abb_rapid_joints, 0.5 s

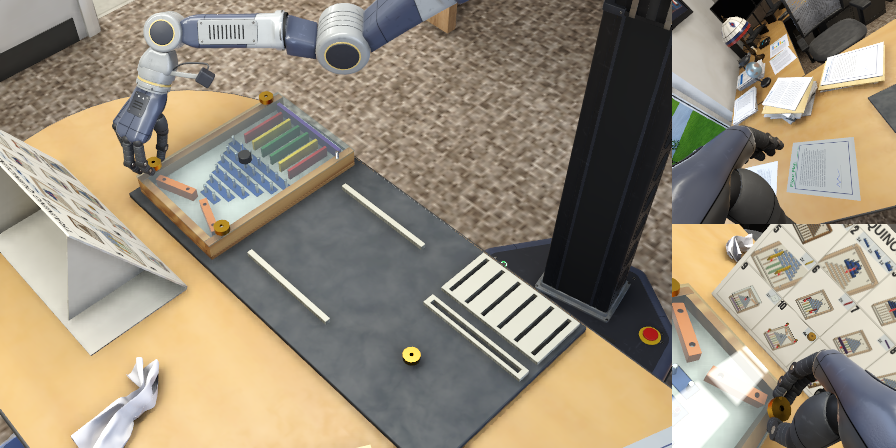R joints 60 58 -4 32 37 -72 -65, 478 -656 71, 0 1 -100, 100 3 0, 20, tips 15 29 124, 24 64 125, 6 64 126, -10 40 63, -21 39 57. L joints 74 82 -32 115 83 -115 29, 371 333 414, 0 0 -100, -100 0 0, 96, tips 15 12 123, 21 -106 124, 4 -106 125, -13 -107 122, -28 -104 102. Torso joints 554. Base. Camera 1179 297 1189, -52 -40 -76, -58 82 -4
T_ROB_R: MoveAbsJ [59.8,57.8,-3.6,31.5,36.5,-71.7,-65.0], vmax, fine, tool0;
T_ROB_R: g_MoveTo 19.9;
T_ROB_R: Set_thumb [15.3,29.2,123.9];
T_ROB_R: Set_index [23.7,63.8,124.7];
T_ROB_R: Set_middle [6.4,64.4,125.7];
T_ROB_R: Set_ring [-9.8,40.0,63.2];
T_ROB_R: Set_little [-20.8,38.9,56.9];
T_ROB_L: MoveAbsJ [73.8,81.8,-32.1,115.1,83.2,-115.4,28.8], vmax, fine, tool0;
T_ROB_L: g_MoveTo 96.0;
T_ROB_L: Set_thumb [15.0,12.0,123.1];
T_ROB_L: Set_index [21.1,-105.6,124.2];
T_ROB_L: Set_middle [4.0,-106.2,125.3];
T_ROB_L: Set_ring [-12.5,-106.9,121.5];
T_ROB_L: Set_little [-28.1,-104.4,102.2];
Set_torso [554.4];
Set_base [0.0,0.0,0.0];

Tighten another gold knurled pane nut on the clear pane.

T_ROB_R: MoveAbsJ [53.6,44.0,-4.6,55.5,7.7,-63.0,-7.4], vmax, fine, tool0;
T_ROB_R: g_MoveTo 5.1;
T_ROB_R: Set_thumb [16.3,43.1,120.1];
T_ROB_R: Set_index [22.8,58.7,123.5];
T_ROB_R: Set_middle [5.5,55.4,122.6];
T_ROB_R: Set_ring [-9.6,40.9,57.4];
T_ROB_R: Set_little [-20.6,39.5,53.2];
T_ROB_L: MoveAbsJ [73.7,81.8,-32.2,115.1,83.1,-115.4,28.8], vmax, fine, tool0;
